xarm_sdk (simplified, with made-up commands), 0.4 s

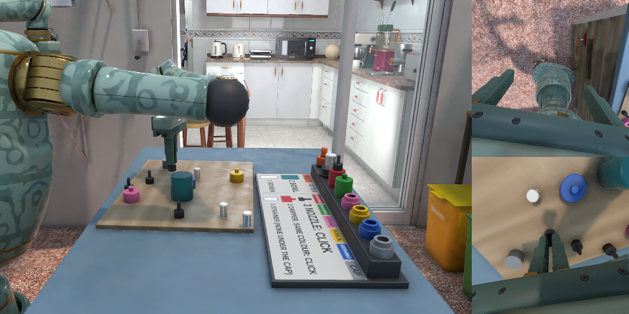R 367 -324 64, 0 0 -100, -100 -9 0, 8. L 440 130 231, 0 0 -100, 0 -100 0, 110. Base. Camera -536 -800 384, 91 30 -30, 32 -95 1
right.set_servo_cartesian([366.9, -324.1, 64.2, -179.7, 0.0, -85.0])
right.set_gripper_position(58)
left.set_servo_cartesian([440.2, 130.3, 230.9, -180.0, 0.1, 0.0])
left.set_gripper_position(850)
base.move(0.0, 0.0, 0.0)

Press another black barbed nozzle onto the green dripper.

right.set_servo_cartesian([357.7, -401.9, 108.1, -179.8, 0.0, -85.0])
right.set_gripper_position(3)
left.set_servo_cartesian([440.1, 130.0, 230.9, -180.0, 0.0, 0.0])
